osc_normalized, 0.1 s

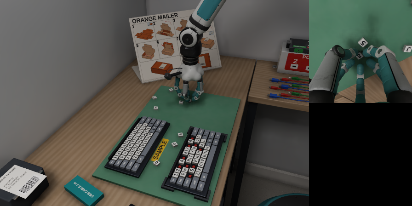R 624 44 36, 0 0 -100, 6 -100 0, 28, tips 0 -22 147, 21 -7 146, 13 18 146, -13 17 146, -20 -7 147. Camera 269 909 625, 43 -71 -55, -87 -49 -4

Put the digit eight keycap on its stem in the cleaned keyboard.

[-0.003, 0.002, -0.006, 0.000, 0.000, 0.000, 0.65, 0.000, 0.000, 0.000, 0.000, 0.000, 0.000, 0.000, 0.000, 0.000, 0.000, 0.000, 0.000, 0.000, 0.000, 0.000]
